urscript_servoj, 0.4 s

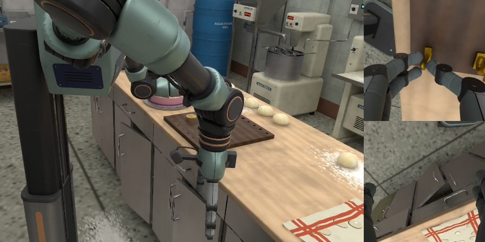R joints -28 119 130 -88 51 137, 359 -360 266, 0 0 -100, 0 100 0, 126, tips 0 -75 146, 12 74 147, -12 74 147. L joints 11 21 84 27 -106 -153, 433 354 63, -18 -10 -98, 87 46 -20, 5, tips 0 11 146, 12 -10 147, -12 -11 147. Torso joints 928. Base. Camera 274 -943 727, 3 91 -41, 100 -1 6
servoj([-0.4830, 2.0701, 2.2773, -1.5433, 0.8905, 2.3933]) # right
rq_move(0) # right
set_thumb([0.000, -0.075, 0.146]) # right
set_index([0.012, 0.074, 0.147]) # right
set_middle([-0.012, 0.074, 0.147]) # right
servoj([0.1922, 0.3729, 1.4696, 0.4626, -1.8480, -2.6744]) # left
rq_move(245) # left
set_thumb([0.000, 0.011, 0.146]) # left
set_index([0.012, -0.010, 0.147]) # left
set_middle([-0.012, -0.011, 0.147]) # left
set_torso([0.928])
set_base([0.000, 0.000, 0.0000])

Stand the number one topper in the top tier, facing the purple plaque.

servoj([0.1912, 0.3765, 1.4823, 0.4678, -1.8585, -2.6688]) # left
rq_move(255) # left
set_thumb([0.000, 0.006, 0.144]) # left
set_index([0.012, -0.006, 0.145]) # left
set_middle([-0.012, -0.006, 0.146]) # left
set_base([0.000, 0.000, -0.0004])
